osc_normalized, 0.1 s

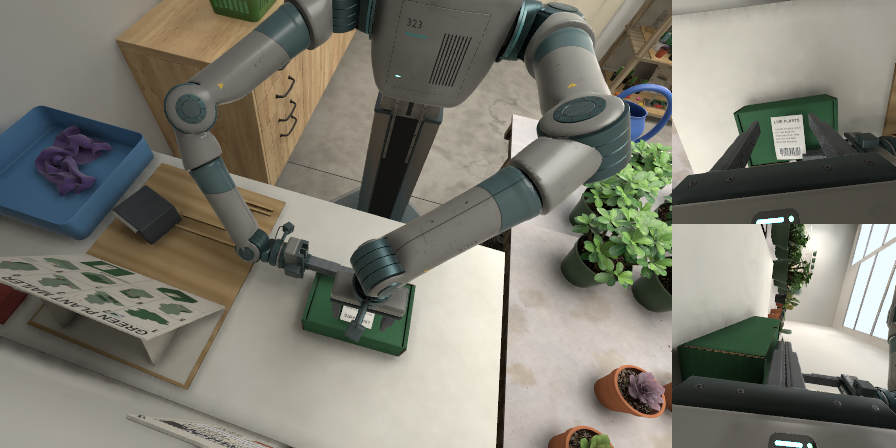R 581 -74 102, 5 100 -4, 0 4 100, 0. L 699 -36 162, 0 0 -100, -3 -100 0, 90. Base. Camera 923 -77 875, -52 -7 -85, -22 97 5

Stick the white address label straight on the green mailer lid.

[0.000, 0.000, 0.000, 0.000, 0.000, 0.000, 1.00, -0.040, 0.001, -0.088, 0.001, 0.002, -0.014, 0.07, 0.000, 0.000, 0.000]
